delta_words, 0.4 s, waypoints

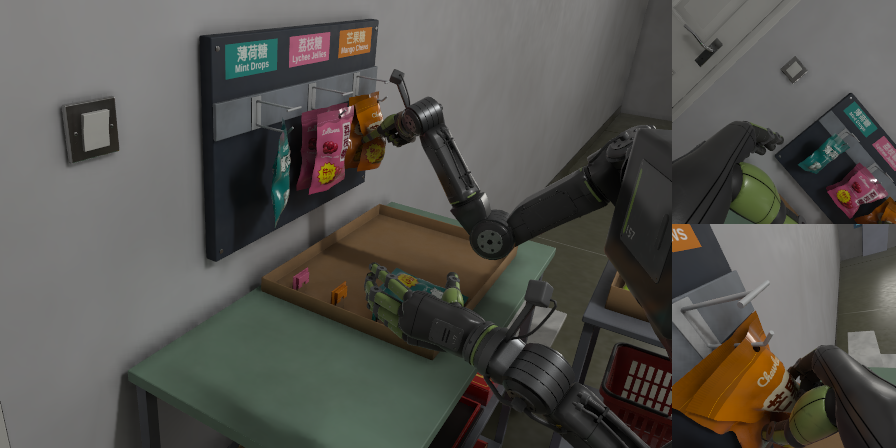R 118 394 1401, -68 58 44, 53 -2 85, 35, tips 15 14 127, 14 86 128, 6 44 73, -10 41 65, -22 39 58. L 137 409 735, -14 -2 99, 99 10 14, 96, tips 15 12 123, 21 -106 124, 4 -106 125, -13 -107 122, -28 -104 102. Base. Camera 699, 3 41 91, 100 -6 0

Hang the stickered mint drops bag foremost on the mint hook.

R right 1 down 1 open 35t500473496i501520496m500500501r500500500l501500501 L right 0 tipaway 0 B499500500
